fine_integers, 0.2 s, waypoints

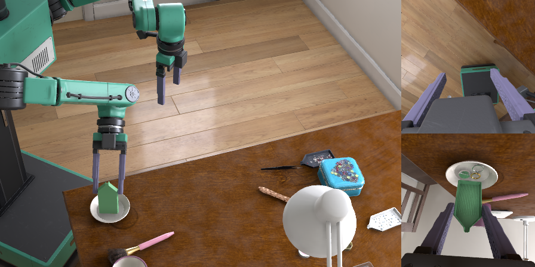R 494 -206 81, 33 -71 -62, 91 42 0, 49. L 512 89 185, 0 0 -100, 0 -100 0, 80. Camera 1002 -936 1198, -25 65 -72, 91 41 6
49428,-20582,8106,12386,19480,-6036,4910,51206,8879,18502,31415,31,-31,8000

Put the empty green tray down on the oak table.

49423,-20576,8111,12386,19481,-6037,4700,51201,8866,18505,31415,30,-15,8000
